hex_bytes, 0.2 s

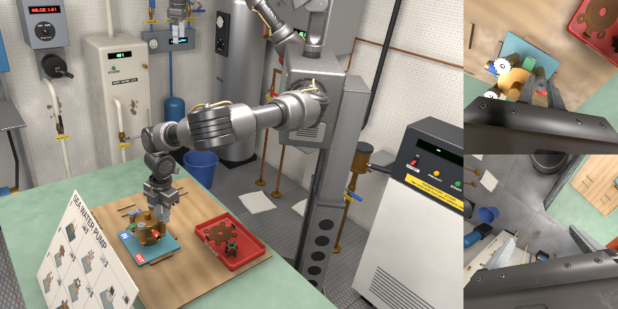R -197 366 1560, 0 100 0, -9 0 -100, 110. L -171 778 901, 1 100 0, 81 -1 -59, 25. Base. Camera 909, 3 51 86, 100 -7 0

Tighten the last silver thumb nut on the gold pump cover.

800800800800800800000800800800800800819FED800800800
